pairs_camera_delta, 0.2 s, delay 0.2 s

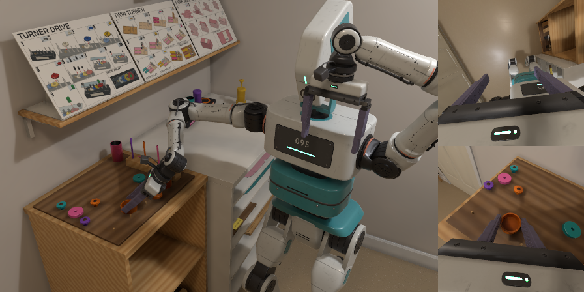R -330 209 1365, -71 60 38, 6 -48 87, 58. L 287 -17 974, -1 88 48, -77 -31 55, 128. Base. Camera 876, 0 -88 -48

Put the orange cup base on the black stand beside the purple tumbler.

R: position x=-1 y=-46 z=-22 grip=-10 | base forward=+0 left=+0 turn_left=+0.0
